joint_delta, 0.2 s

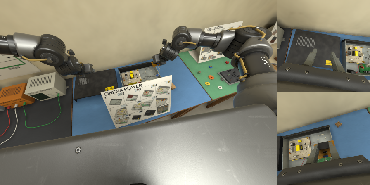R joints 84 39 -94 105 -64 -36 -37, 623 -233 201, 57 5 -82, 9 -100 0, 33. L joints 107 33 -124 120 -57 -34 -9, 571 240 235, 57 0 -82, 0 -100 0, 46. Torso joints 873. Base. Camera 114 -10 701, 47 -8 -88, -17 -99 0

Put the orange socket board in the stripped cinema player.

R472467494455536484469468 L500500500500500500501500 B500500500
